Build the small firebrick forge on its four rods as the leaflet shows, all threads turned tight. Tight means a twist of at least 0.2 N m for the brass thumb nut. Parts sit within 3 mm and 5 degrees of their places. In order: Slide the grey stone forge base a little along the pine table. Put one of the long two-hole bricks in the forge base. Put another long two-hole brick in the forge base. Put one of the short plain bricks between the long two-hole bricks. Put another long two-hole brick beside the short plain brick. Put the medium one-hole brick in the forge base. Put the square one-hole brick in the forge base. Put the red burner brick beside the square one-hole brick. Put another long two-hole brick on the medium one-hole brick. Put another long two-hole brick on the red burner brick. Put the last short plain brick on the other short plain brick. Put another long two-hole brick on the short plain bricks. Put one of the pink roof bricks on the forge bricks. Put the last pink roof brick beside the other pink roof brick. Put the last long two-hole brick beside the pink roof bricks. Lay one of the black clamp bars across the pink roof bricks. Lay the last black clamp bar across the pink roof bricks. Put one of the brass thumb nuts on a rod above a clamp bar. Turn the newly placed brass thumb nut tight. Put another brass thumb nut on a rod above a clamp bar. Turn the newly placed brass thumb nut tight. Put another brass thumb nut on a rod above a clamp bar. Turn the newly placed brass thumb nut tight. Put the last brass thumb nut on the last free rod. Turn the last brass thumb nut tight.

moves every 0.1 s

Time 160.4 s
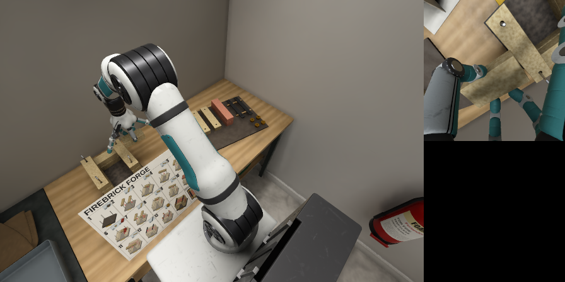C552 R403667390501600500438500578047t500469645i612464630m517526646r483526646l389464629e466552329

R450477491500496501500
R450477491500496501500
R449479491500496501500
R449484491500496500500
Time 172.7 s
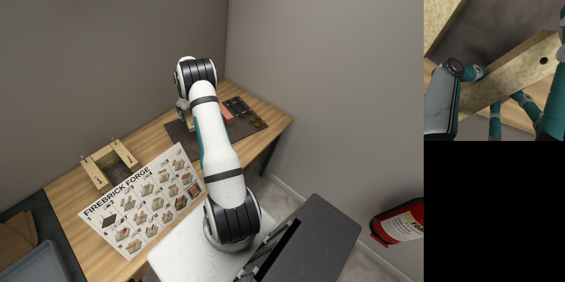C552 R462692444500600500405500468047t500469645i610464630m517526646r483526646l389464631e488575362

R455483471500515500500
R455484471499515500500
R454483471499514500500
R455484471500514500500
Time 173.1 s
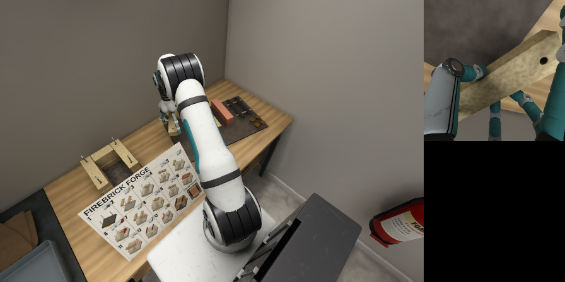C552 R442685432500600500401500490047t500469645i610464630m517526646r483526646l389464631e480568355

R455484471500515500500
R455484471500515501500
R455484472500515501500
R455483472500515500500
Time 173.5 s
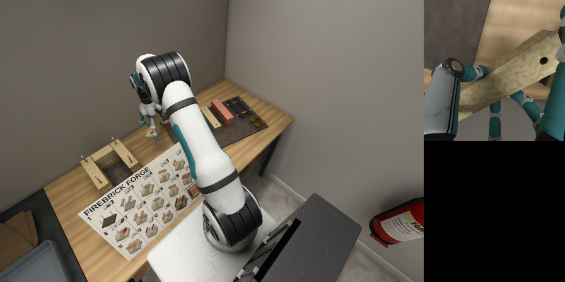C552 R423679420500600500401500512047t500469645i610464630m517526646r483526646l389464631e472564347

R455484471500514500500
R455484471500514501500
R456484472500515501500
R456483472499515500500
